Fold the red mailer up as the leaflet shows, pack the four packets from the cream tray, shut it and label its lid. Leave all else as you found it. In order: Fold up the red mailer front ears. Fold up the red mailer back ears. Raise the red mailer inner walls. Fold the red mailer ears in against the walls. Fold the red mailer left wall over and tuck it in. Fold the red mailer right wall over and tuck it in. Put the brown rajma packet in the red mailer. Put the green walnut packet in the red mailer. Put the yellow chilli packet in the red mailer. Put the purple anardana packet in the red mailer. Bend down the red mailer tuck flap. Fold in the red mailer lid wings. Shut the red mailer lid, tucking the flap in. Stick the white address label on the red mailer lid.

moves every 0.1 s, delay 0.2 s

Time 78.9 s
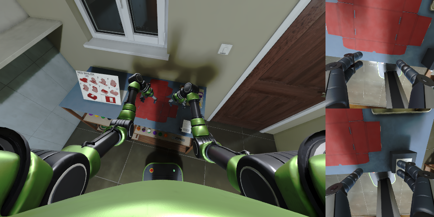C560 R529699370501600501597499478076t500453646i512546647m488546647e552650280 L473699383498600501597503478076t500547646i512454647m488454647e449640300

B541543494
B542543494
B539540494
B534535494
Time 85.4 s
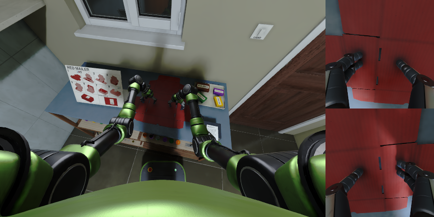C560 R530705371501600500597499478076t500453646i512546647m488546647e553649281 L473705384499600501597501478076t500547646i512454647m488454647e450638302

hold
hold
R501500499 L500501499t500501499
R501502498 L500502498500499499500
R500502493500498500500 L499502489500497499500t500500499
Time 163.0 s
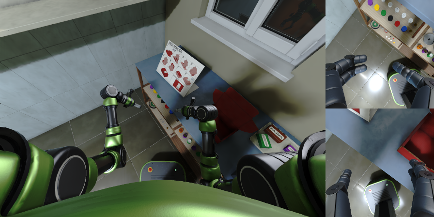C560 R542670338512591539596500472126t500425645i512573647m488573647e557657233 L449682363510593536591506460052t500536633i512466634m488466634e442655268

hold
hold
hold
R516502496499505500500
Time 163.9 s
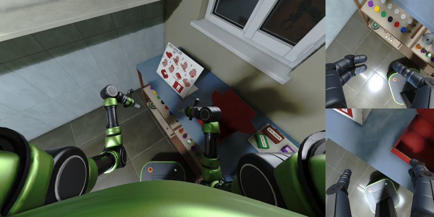C560 R548672336514592537594499466126t500425645i512573647m488573647e556656230 L449683363510593536591506460052t500536633i512466634m488466634e442654268

R578513482496523497500
R578513479496523497500
R574512471497521498500
R570511461498519499500
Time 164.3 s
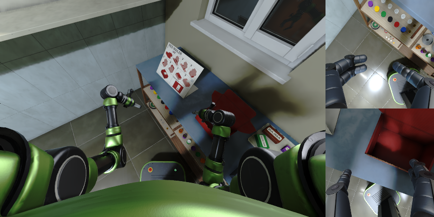C560 R573676331525593528582495443126t500425645i512573647m488573647e552656228 L449683363510593536591506460052t500536633i512466634m488466634e442654268

R563509450499516500500
R556508441500514501500
R550507435501512502500
R546506432501510503500 L500499499
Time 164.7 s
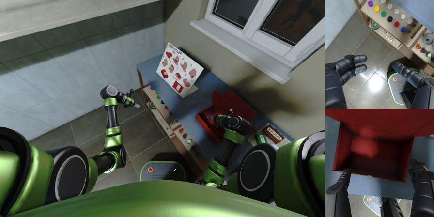C560 R596680320530593520569493428126t500425645i512573647m488573647e546655228 L449683363510593536591506460052t500536633i512466634m488466634e441654268

R545505431501509503500
R545505431501509503500
R549506435501509503500
R555506442501508503500
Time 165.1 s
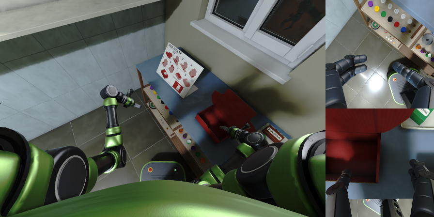C560 R611682299530594518560496420126t500425645i512573647m488573647e536654231 L449683363510593536591506460052t500536633i512466634m488466634e442654269

R564506460500507503500
R572506481499505503500
R576505504
R576504521498501502500
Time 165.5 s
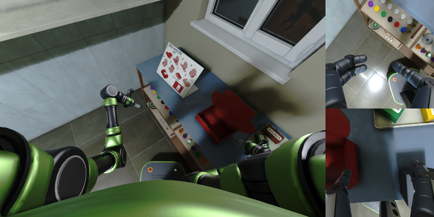C560 R628684281528595517553500415126t500425645i512573647m488573647e541656240 L449683363510593536591506460052t500536633i512466634m488466634e442654268

R574503531
R573502536499500502500
R572502537499500501500
R572501538499499501500
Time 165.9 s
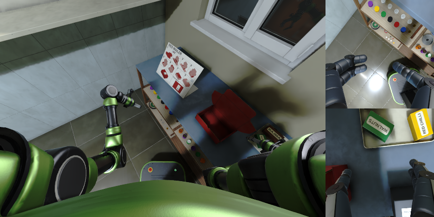C560 R651686285525596515551500414126t500425645i512573647m488573647e565657245 L449682363510593536591506460052t500536633i512466634m488466634e441654269

R572502538499499501500
R572502538
R572502538500499501500
R570502538500499501500
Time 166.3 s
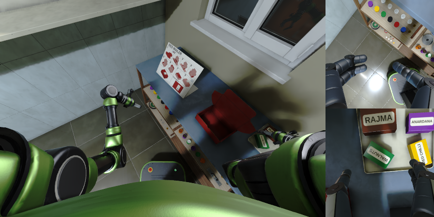C560 R674687296523596514551500414126t500425645i512573647m488573647e589651252 L449682363510593536591506460052t500536633i512466634m488466634e441654268

R560504532
R546507525499500500500
R528506515
R514503507
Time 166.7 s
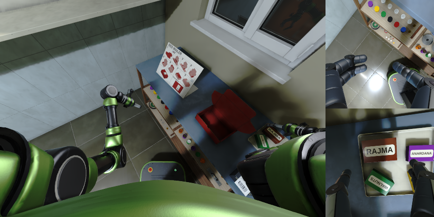C560 R696689308521597513552501415126t500425645i512573647m488573647e611637260 L449682363510593536591506460052t500536633i512466634m488466634e441654268

hold
hold
R499499499501500500500
hold
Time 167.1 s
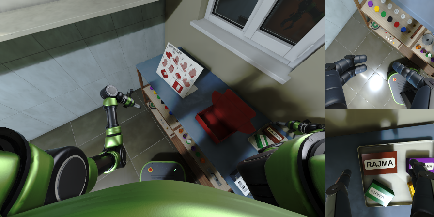C560 R704691312521597512552500415126t500425645i512573647m488573647e619629263 L449682363510593536591506460052t500536633i512466634m488466634e441654268

hold
R500512500
R501524501
R502533502
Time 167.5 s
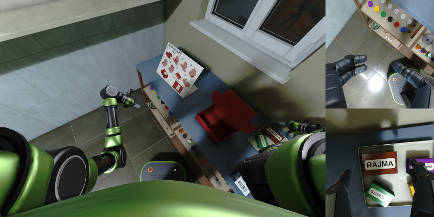C560 R704691312521597513552500415126t500425645i512573647m488573647e619629263 L449682363510593536591506460052t500536633i512466634m488466634e441654268

R502535501
R501534500
R499530500
R498521499
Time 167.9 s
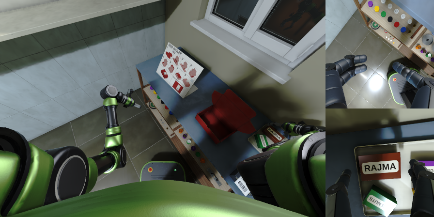C560 R705700312520597513552501415126t500425645i512573647m488573647e622626264 L449682363510593536591506460052t500536633i512466634m488466634e441654268

hold
hold
hold
hold
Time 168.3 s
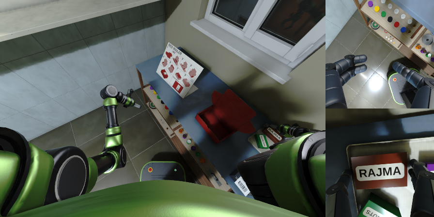C560 R705708312520597513552500415126t500425645i512573647m488573647e626621266 L449682363510593536591506460052t500536633i512466634m488466634e441654268

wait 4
R498498498
hold
hold
hold
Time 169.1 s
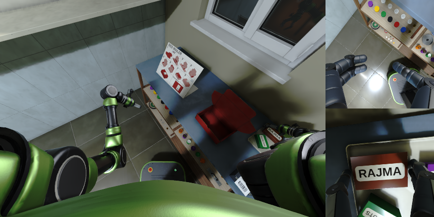C560 R705708312520597513552501415126t500425645i512573647m488573647e626621266 L449682363510593536591506460052t500536633i512466634m488466634e441654268

hold
Rt500504500i500496500m500496500
Rt500505500i500495500m500495500
Rt500505500i500495500
Rt500505500i500496500m500496500
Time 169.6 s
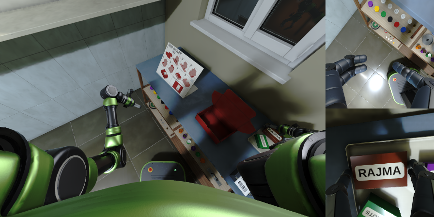C560 R705708312520597513552501415126t500427646i512571647m488571647e626621265 L449682363510593536591506460052t500536633i512466634m488466634e441654268

Rt500505500i500496500m500496500
Rt500505500i500496500m500496500
Rt500501500i500496500m500496500
Ri500501500m500496500
Rt500506502i500497501m500498501
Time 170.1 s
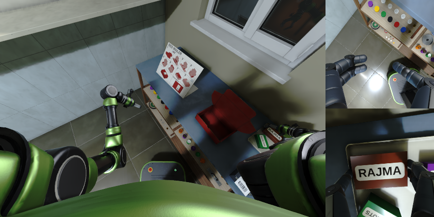C560 R704708312520597513552500415114t500433645i512565647m488565647e626621265 L449682363510593536591506460052t500536633i512466634m488466634e441654268

Rt500516503i500491502m500492502
Rt500524503i500484503m500486503
Rt500523502i500483502m500483502
Ri500482502m500482502
Ri500481502m500481502
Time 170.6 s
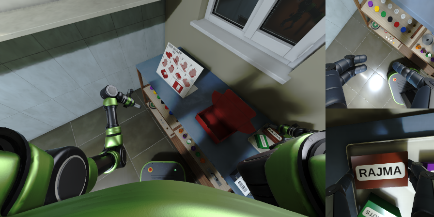C560 R705708312520597513552501415110t500436646i512564647m488564647e626621265 L449682363510593536591506460052t500536633i512466634m488466634e441654268

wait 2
R499483499
R498467499
R497448498
R492438495
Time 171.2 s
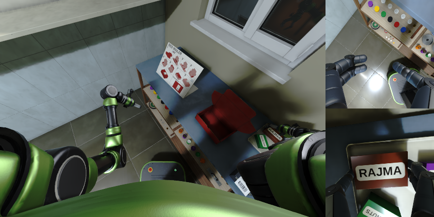C560 R704706312520597513552500415110t500437646i512564647m488564647e625622265 L449682363510593536591506460052t500536633i512466634m488466634e441654268

R474444486
R455458475
R438476466
R429487461500501500500
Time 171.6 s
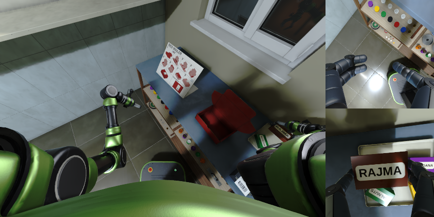C560 R701689310521597513552500415110t500437646i512564647m488564647e618631262 L449682363510593536591506460052t500536633i512466634m488466634e441654268

R425494459
R423497459
R423499459
R424499459499501501500
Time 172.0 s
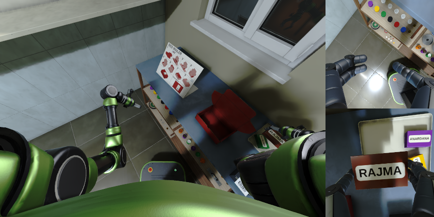C560 R680685299522597513551500414110t500437646i512564647m488564647e598646255 L449682363510593536591506460052t500536633i512466634m488466634e441654268

R424499459
R424499460
R422499464
R421499470500501501500
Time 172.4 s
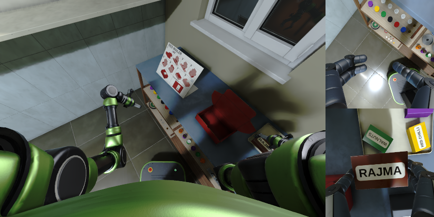C560 R656685287521597512550500414110t500437646i512564647m488564647e575655248 L449682363510593536591506460052t500536633i512466634m488466634e441654268

R422499489
R424499510
R433500534
R441500551
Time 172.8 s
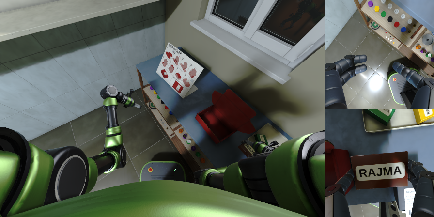C560 R632685280521597512550500413110t500437646i512564647m488564647e551657242 L449682363510593536591506460052t500536633i512466634m488466634e441654269

R449500562
R452500567501500500500
R453500569
R453500570
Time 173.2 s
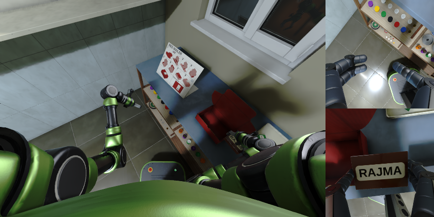C560 R614685296521597511549499413110t500437646i512564647m488564647e539655235 L449683363510593536591506460052t500536633i512466634m488466634e442654268

R453500571
R454500570
R459500564
R465499553
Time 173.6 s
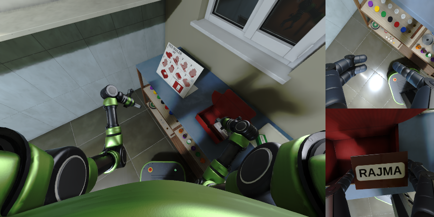C560 R600685318522597511549499413110t500437646i512564647m488564647e545656230 L449683363510593536591506460052t500536633i512466634m488466634e442654268

R477499535
R487499519
hold
hold
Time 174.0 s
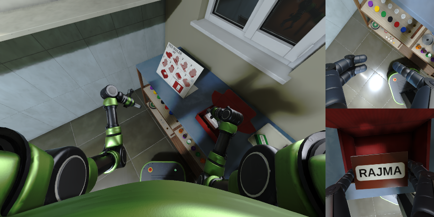C560 R590685333522597511549499413110t500437646i512564647m488564647e553657236 L449683363510593536591506460052t500536633i512466634m488466634e441654268

hold
hold
hold
hold
R501499499
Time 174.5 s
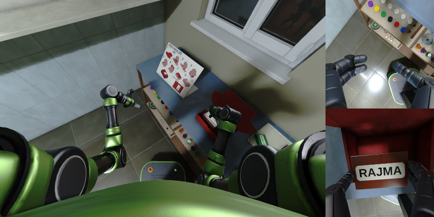C560 R589685335521597512549500413110t500437646i512564647m488564647e553657237 L449683363510593536591506460052t500536633i512466634m488466634e442654268

R502499499
hold
hold
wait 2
R499512500
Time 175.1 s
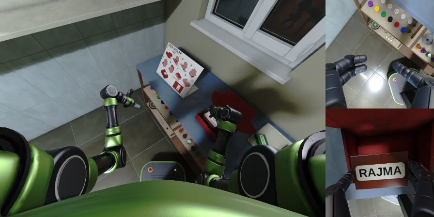C560 R589685335521597512549500413110t500437646i512564647m488564647e553657237 L449683363510593536591506460052t500536633i512466634m488466634e441654268

R499525500
R499536500
R499540500
R499541499
R499539498
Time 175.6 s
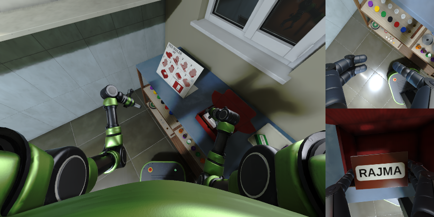C560 R589691335521597512549500413110t500437646i512564647m488564647e553657236 L449683363510593536591506460052t500536633i512466634m488466634e442654268

R500532498
R500524499
R500514499
hold
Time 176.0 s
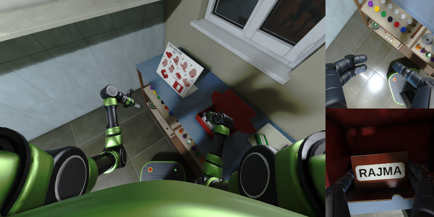C560 R589704335521597512549500413110t500437646i512564647m488564647e552657234 L449683363510593536591506460052t500536633i512466634m488466634e441654268

hold
hold
R500499499
hold
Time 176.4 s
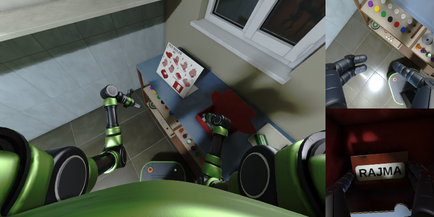C560 R589708335521597512549500413110t500437646i512564647m488564647e552657234 L449683363510593536591506460052t500536633i512466634m488466634e441654268

Rt500515502i500486502m500486502
R500499499500500501500t500505501i500495501m500495501
R500499499499500502500t500499500i500501500m500501500
R500499500500500501500t500498500i500502500m500502500
R500496500t500497500i500503500m500503500
R500483499501500499500t500497500i500504500m500504500
R500466499t500495500i500505500m500505500
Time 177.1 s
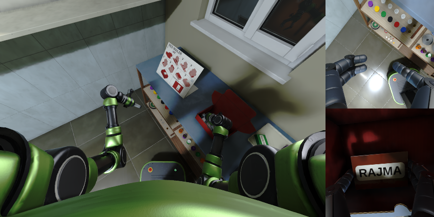C560 R589708335520597512549500413114t500435645i512566647m488566647e552657234 L449683363510593536591506460052t500536633i512466634m488466634e442654268

R500450497t500496500i500502500m500502500
R503441494500501499500
R513448478500502499500
R524461461500503498500
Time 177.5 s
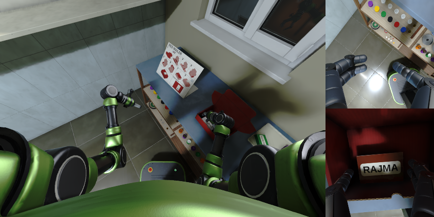C560 R589700335521597513550501413124t500429645i512571647m488571647e552657234 L449683363510593536591506460052t500536633i512466634m488466634e442654268

R534478445501504497500m500501500
R540489436501505497500
R542495431501505496500i500501500
R543498430501505496500
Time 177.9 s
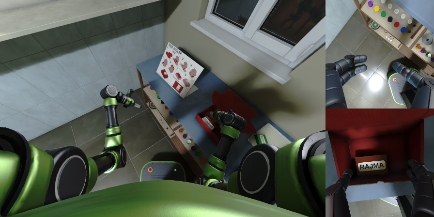C560 R595686326523597513547500412124t500429645i512570647m488570647e549656231 L449683363510593536591506460052t500536633i512466634m488466634e442654268

R543499430501505496500
R544500430501505496500
R545500430501506496500
R548501434501507496500
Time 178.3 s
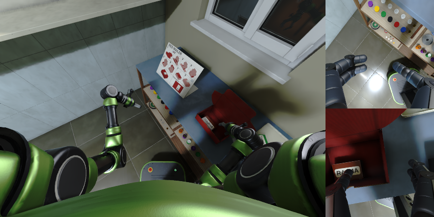C560 R609685304527595513543500410125t500429645i512571647m488571647e537654228 L449683363510593536591506460052t500536633i512466634m488466634e442654269

R557502446501510496500
R566504463500513496500
R572505488500517496500
R575506510499519496500
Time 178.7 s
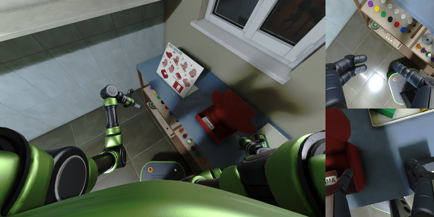C560 R624685284531594513536501407125t500429645i512571647m488571647e533654236 L449683363510593536591506460052t500536633i512466634m488466634e442654269

R575506526500520496500
R573506535500520497500
R572505540501521497500
R570506541501520497500
